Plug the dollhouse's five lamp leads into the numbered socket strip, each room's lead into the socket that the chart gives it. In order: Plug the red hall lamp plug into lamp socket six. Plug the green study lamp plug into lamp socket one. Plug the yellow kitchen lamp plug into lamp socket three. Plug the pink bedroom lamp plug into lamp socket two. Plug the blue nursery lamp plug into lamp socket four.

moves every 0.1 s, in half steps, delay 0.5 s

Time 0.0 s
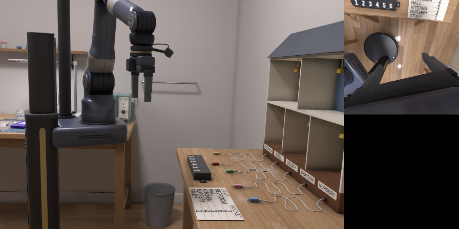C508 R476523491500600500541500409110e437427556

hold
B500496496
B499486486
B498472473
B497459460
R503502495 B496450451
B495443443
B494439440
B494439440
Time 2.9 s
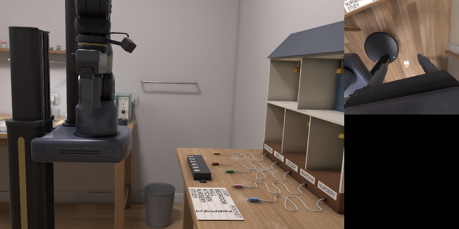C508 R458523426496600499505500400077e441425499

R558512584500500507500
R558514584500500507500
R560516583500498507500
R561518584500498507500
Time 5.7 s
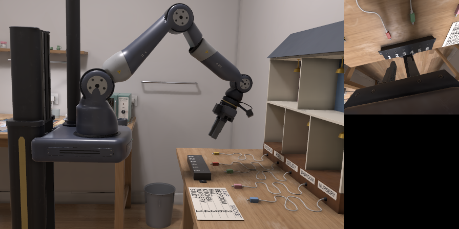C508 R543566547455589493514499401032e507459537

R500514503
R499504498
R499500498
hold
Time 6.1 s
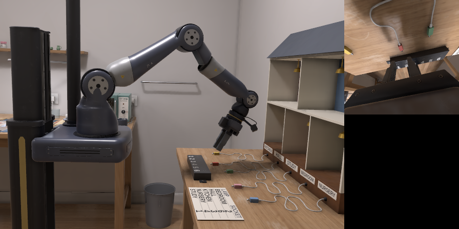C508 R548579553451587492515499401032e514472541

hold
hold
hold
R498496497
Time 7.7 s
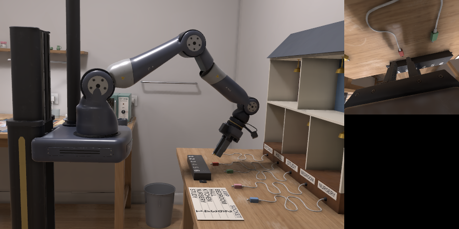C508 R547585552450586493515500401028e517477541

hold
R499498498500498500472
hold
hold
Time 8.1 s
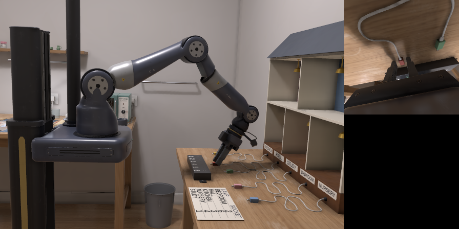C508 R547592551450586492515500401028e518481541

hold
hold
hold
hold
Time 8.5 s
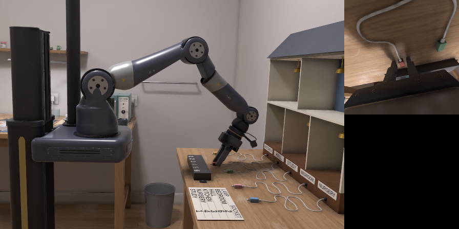C508 R547592551450586492516500401019e518481541

hold
R499494498501500494500
R498486497500500487500
R498476497501502474500
R496466495500502467500
R493456488502502463500
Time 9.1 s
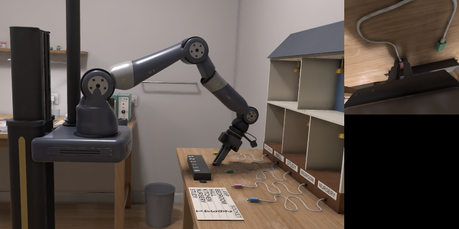C508 R547592551450586492516500401012e518481541

R491450482504500462500
R488452474504502462500
R486458468505502464500
R485462464505502464500
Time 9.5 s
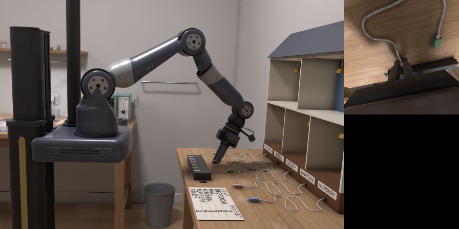C508 R547587551465593493515498401012e513469540

R483464460505502464500
R480470457505502464500
R481476454505502464500
R481480452507502462500
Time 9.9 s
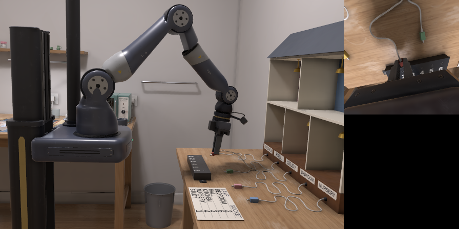C508 R545578546492600496513497401012e500451536

R481484452507502462500
R482490456505502466500
R483494460504502469500
R484498459503502470500
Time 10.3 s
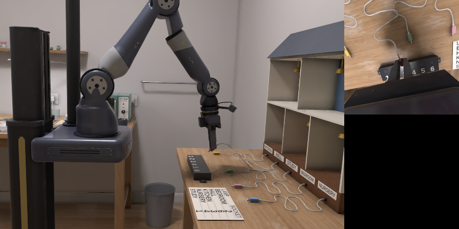C508 R541571537520598500511498401012e488440529

R484500452502502466500
R482506449501502462500
R482514453502504463500
R484520459503504460500
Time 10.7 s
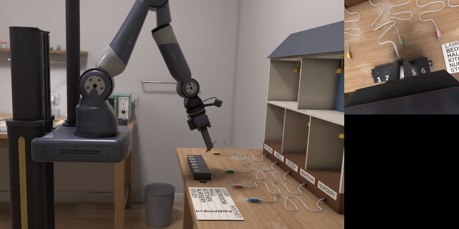C508 R537569528544590504509500400012e484436523

R490524470503502460500
R493526480502502463500
R497522490503502468500
R499516496504502475500
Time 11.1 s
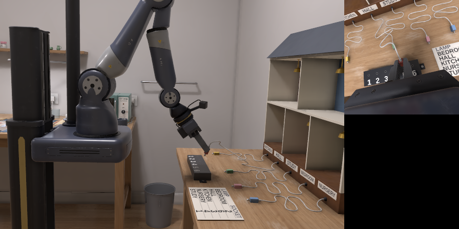C508 R533571517566575504507499400012e492442515

R499510498502502486500
R499504498501500494500
hold
R500500500
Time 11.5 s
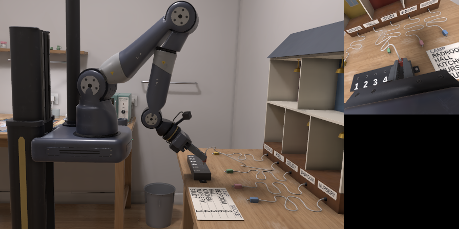C508 R531576513583555504505499400012e511464505

hold
hold
hold
hold
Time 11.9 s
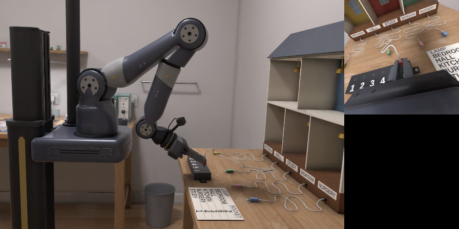C508 R531577512587550504505500400012e515471502

hold
hold
R498500501
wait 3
R500504500
R501510502
R501510502
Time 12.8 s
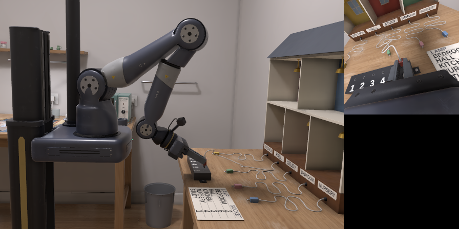C508 R531577513587550504505500400012e515472503

R500508500
R499512498
R499516498
R498516501
R498518501
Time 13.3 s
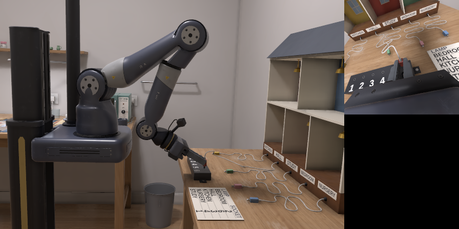C508 R531579513587550504505500400012e516474503

R498518501
hold
R498504501
R498498501
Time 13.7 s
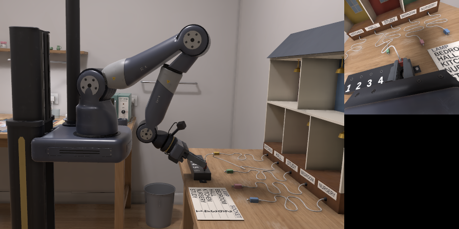C508 R532581513587549504505500400012e518477503

hold
hold
R497496500500500500516
hold
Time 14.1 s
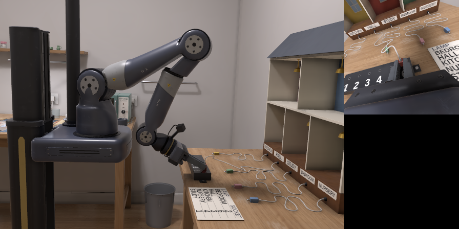C508 R532583513587548504505500400012e519479503

hold
R500500500
hold
R494496499501500504500
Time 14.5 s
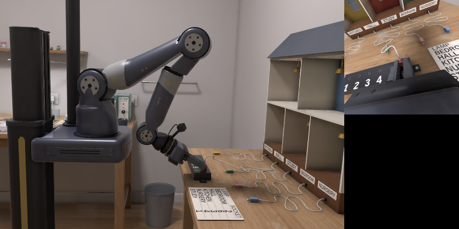C508 R532583513587550504505500400013e518478503

R490490500498498511500
R484474499497498522500
R481458502497498532500
R490446507496500535500
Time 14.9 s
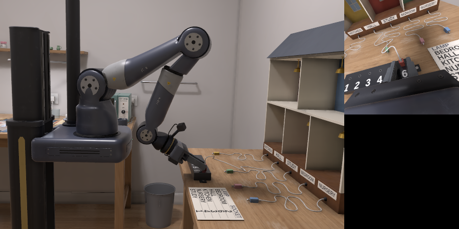C508 R532582513587550504505500400028e518478503

R502440513495500536500
R518442521496498538500
R532446526496498538500
R542454529494500539500
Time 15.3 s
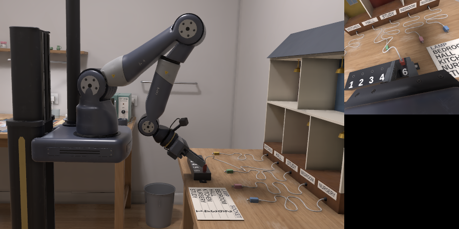C508 R529577513578563504506499400028e508460506

R546466535494500539500
R552480539494500539500
R551496542494498539500
R551510542493498538500
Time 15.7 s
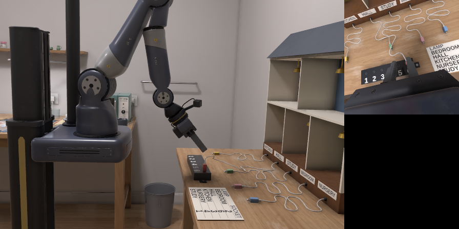C508 R533565517558581502507498400028e481434517

R548524541493498538500
R542538536493498538500
R533548528495498536500
R526558521495498536500
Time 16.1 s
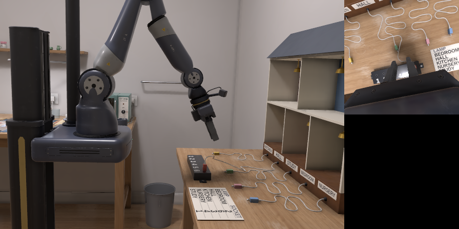C508 R544560525533594498509495400028e479433523

R519564516496498538500
R510566510498498537500
R504562502498498537500
R500550490499498536500
